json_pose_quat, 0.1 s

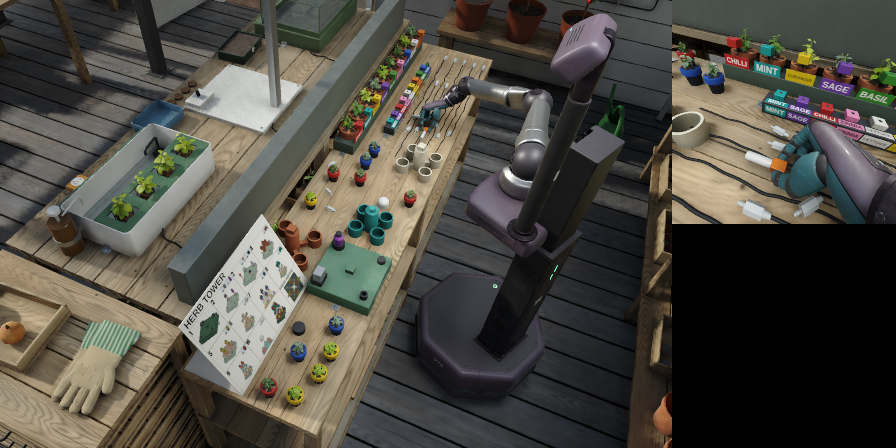R 622 -195 16, -20 42 -88, 90 43 0, 5, tips 16 31 124, 17 58 126, 6 44 70, -10 40 62, -21 39 56. Base. Camera -479 1282 1461, 49 -44 -75, -65 -76 3
{"arm": {"position": [0.622, -0.195, 0.016], "rotation": [0.204, -0.518, -0.821, -0.129], "gripper": 0.005, "thumb": [0.016, 0.031, 0.124], "index": [0.017, 0.058, 0.126], "middle": [0.006, 0.044, 0.070], "ring": [-0.010, 0.040, 0.062], "little": [-0.021, 0.039, 0.056]}, "base": [0.000, 0.000, 0.000]}

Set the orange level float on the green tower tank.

{"arm": {"position": [0.622, -0.195, 0.018], "rotation": [0.203, -0.517, -0.821, -0.129], "gripper": 0.000, "thumb": [0.017, 0.046, 0.120], "index": [0.018, 0.042, 0.120], "middle": [0.006, 0.044, 0.067], "ring": [-0.010, 0.040, 0.059], "little": [-0.020, 0.039, 0.054]}}
